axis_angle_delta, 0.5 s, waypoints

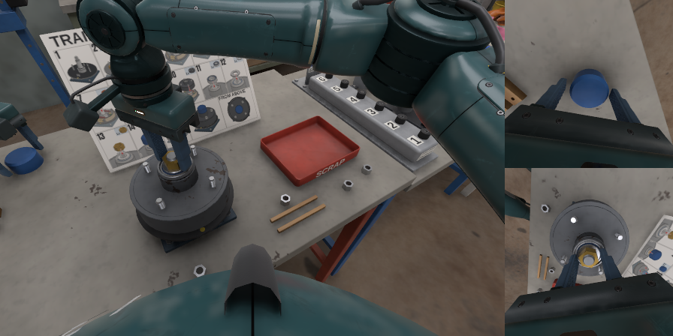R 394 134 154, 0 -2 -100, 46 89 -1, 40. L 517 556 25, 1 0 -100, 97 -25 1, 80. Base. Camera 108 0 449, 66 0 -75, 0 -100 0

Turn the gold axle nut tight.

right position: 0.0 0.0 0.0; rotation: 0.00 0.01 -1.00 9.9; gripper: 0.2
left position: 0.0 0.0 0.0; rotation: -0.99 -0.09 -0.06 0.5
base: 0.0 0.0 0.0
